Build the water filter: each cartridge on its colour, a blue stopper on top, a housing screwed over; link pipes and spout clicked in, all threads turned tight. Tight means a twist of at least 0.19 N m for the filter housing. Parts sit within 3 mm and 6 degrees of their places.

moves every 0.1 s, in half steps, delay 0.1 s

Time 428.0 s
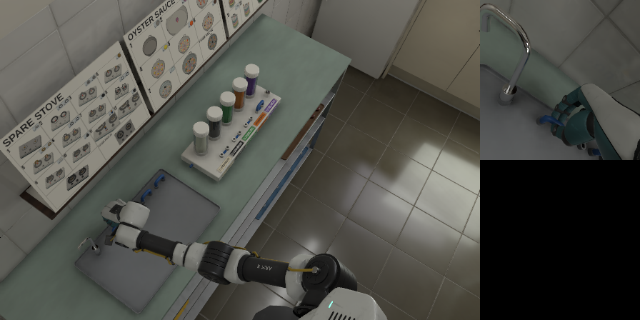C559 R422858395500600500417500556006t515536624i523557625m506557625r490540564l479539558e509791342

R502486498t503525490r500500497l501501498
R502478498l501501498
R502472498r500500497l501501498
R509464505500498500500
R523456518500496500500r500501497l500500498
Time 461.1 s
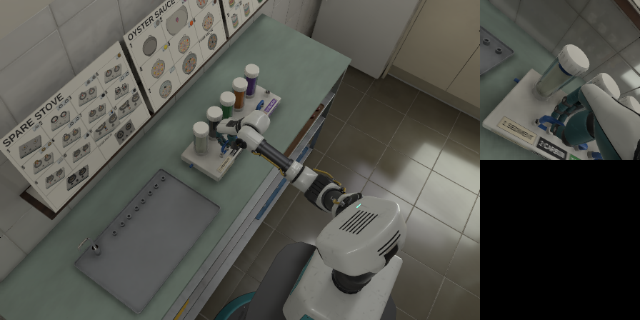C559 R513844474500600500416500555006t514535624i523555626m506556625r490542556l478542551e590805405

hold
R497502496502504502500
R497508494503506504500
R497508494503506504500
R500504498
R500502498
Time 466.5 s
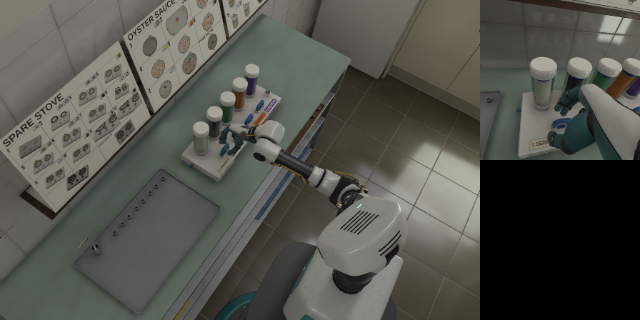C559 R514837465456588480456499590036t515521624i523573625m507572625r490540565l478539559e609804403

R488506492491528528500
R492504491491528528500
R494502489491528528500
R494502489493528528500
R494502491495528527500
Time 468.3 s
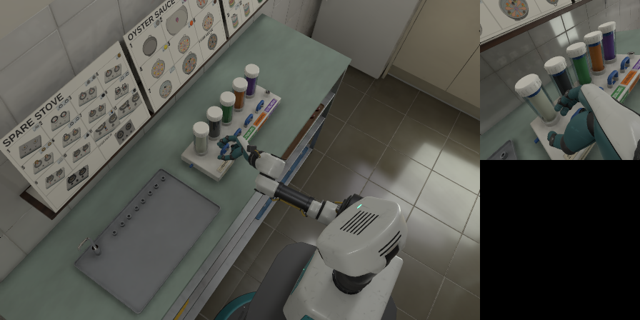C559 R509838461416554502503500600036t515521624i523573625m507572625r490540565l478539559e611815384

R498498498
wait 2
B500502501
B502510504
B504521509
B505532514
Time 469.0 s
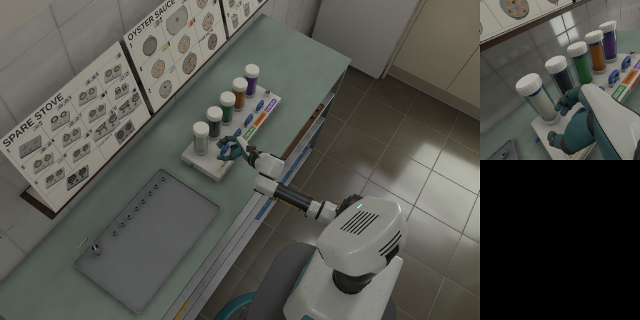C559 R508839461416554502502500600036t515521624i523573625m507572625r490540565l478539559e609815383

B506542518
B508552521
B509560525
B510564527
B510567529
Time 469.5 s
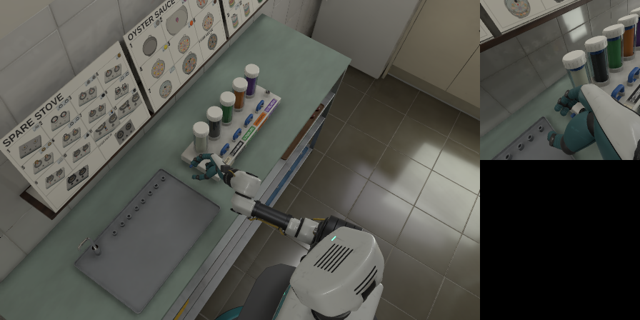C559 R484839437416554496496500600036t515521624i523573625m507572625r490540565l478539559e590815366

B511570530
B510570529
B510566527
B509562526
B508556524
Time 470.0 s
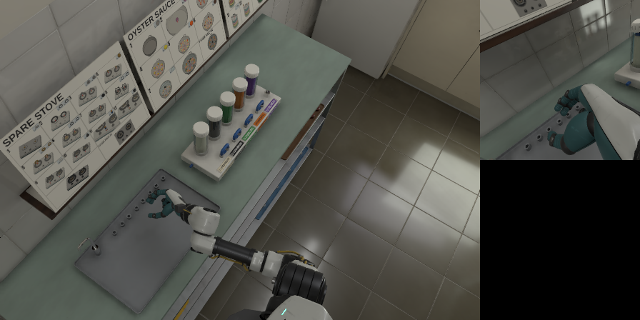C559 R449839400417554488485500599036t515521624i523573625m507572625r490540565l478539559e563815341

B507548521
B506538517
B504527512
B502516507
hold
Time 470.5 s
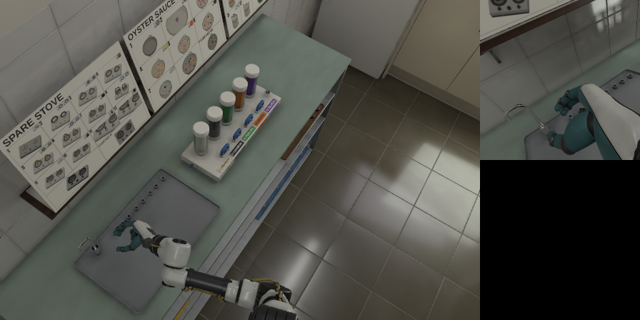C559 R429839373418554482479500598036t515521624i523573625m507572625r490540565l478539559e547815322

hold
hold
hold
hold
hold
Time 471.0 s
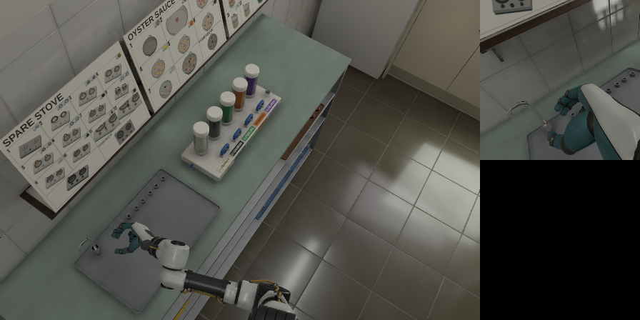C559 R429839372418554481478500598036t515521624i523573625m507572625r490540565l478539559e546815321

hold
hold
hold
R492498499500510500500
R484500503500520500500
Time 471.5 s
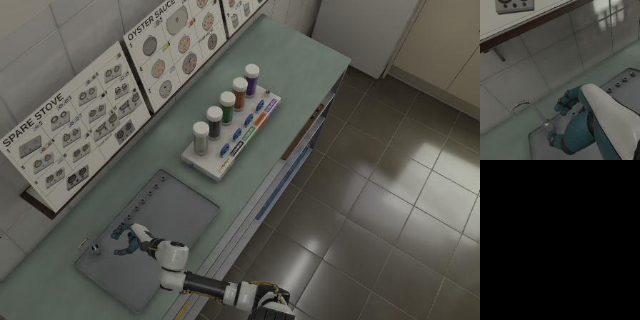C559 R429839371418554482478500598036t515521624i523573625m507572625r490540565l478539559e546815321

R475504520500530500500
R471508545500534500500
R473512566500532500500
R479514567500530500500
R490516534500530500500
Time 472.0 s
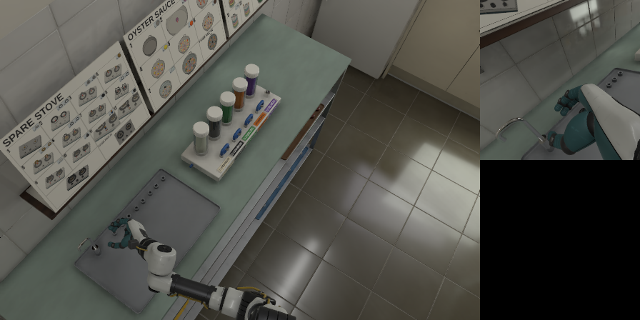C559 R423841380416554501501500600036t515521624i523573625m507572625r490540565l478539559e534817317

R496516489500532500500
R500520441502536500500
R502520415502536500500
R495528414500534500500
R487530433500528500500
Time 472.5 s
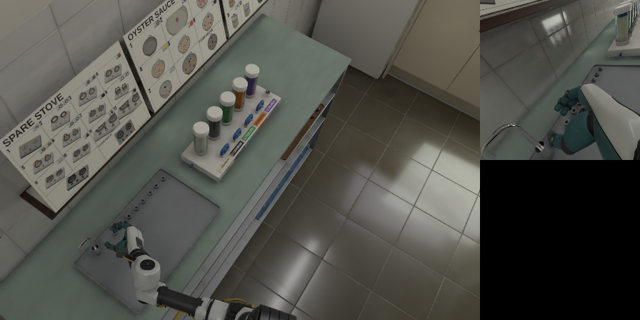C559 R422846377419554524529500596036t515521624i523573625m507572625r490540566l478539559e525820306

R476528466500518500500
R474526488500508500500
R482514501
hold
hold
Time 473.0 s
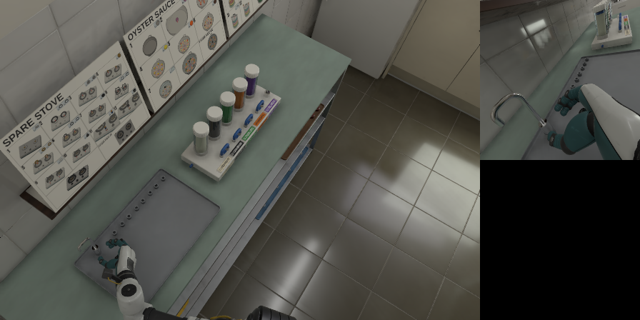C559 R418853369424554535542500591036t515521624i523573625m507572625r490540566l478539559e516819298

R502494498
hold
R492502503
R479512510
R470518515
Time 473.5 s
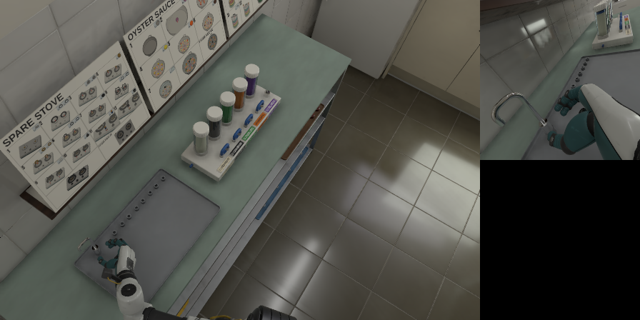C559 R417853369424554535542500591036t515521624i523573625m507572625r490540566l478539559e515819298

R470518513
R473514511
R479512508
R485508505
R489506504
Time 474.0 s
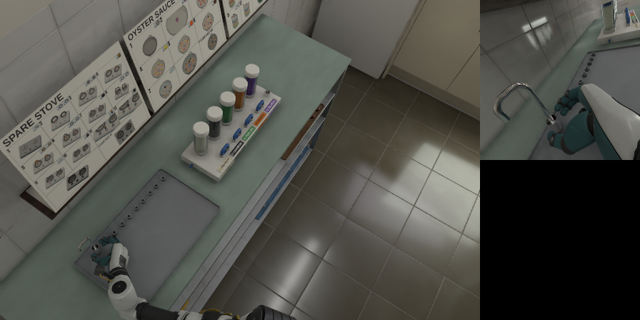C559 R410858373423554535542500591036t515521624i523573625m507572625r490540566l478539559e507816302

hold
hold
hold
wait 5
Rt500504500i501496500m500495500
hold
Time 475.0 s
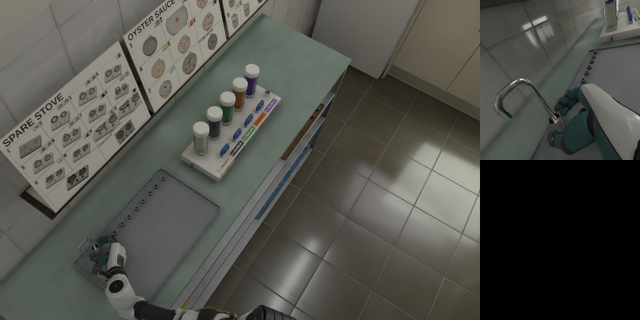C559 R409859374424554535542500591036t515521624i523573625m507572625r490540566l478539559e505815303

Ri500496500m500495500
Rt500503500i500496500m500495500
Rt500503500i500496500m500495500
Rt500503500i500496500m500495500
Rt500503500i500496500m500495500
